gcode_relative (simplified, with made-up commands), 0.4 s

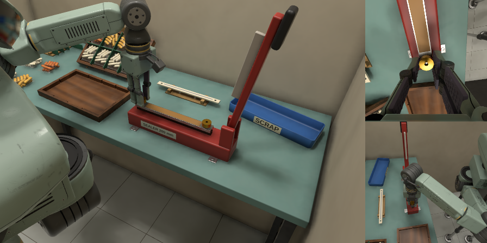R 555 185 95, 0 0 -100, -99 -15 0, 24. Base. Camera 157 -396 577, 54 55 -64, 73 -68 3

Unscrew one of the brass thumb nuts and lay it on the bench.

G91 G1 X0.8 Y-0.1 Z0.2 A0.3 B-0.4 C47.6 S16.4
